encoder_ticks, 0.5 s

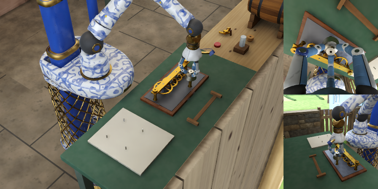R joints -71 43 -57 99 40 61 88, 462 245 940, 0 -1 -100, 4 -100 0, 34, tips 0 -26 146, 21 13 146, -21 12 147. Torso joints 533. Base. Camera 1107 -922 2094, -45 55 -70, 79 61 -4
1239,2537,1404,3179,2507,2740,3049,34,0,-26,146,21,13,146,-21,12,147,533,0,0,2048

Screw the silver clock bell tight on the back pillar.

1324,2469,1546,3177,2390,2692,2453,35,0,-26,147,22,13,147,-21,13,147,533,0,0,2048
